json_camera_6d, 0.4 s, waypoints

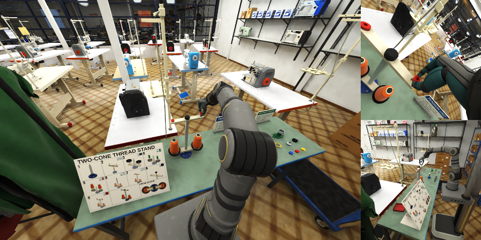R 122 -42 690, 0 75 67, -37 -62 69, 7, tips 14 25 104, 13 51 105, 6 37 53. Base. Camera 775, 0 -77 -64
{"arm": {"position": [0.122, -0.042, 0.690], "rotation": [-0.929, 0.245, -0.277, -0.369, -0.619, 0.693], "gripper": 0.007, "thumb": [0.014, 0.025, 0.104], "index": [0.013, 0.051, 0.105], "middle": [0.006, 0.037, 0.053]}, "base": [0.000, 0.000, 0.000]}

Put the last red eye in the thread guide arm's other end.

{"arm": {"position": [0.122, -0.034, 0.696], "rotation": [-0.929, 0.245, -0.276, -0.369, -0.620, 0.692], "gripper": 0.000, "thumb": [0.015, 0.036, 0.101], "index": [0.015, 0.040, 0.101], "middle": [0.006, 0.037, 0.053]}, "base": [0.000, 0.000, 0.000]}
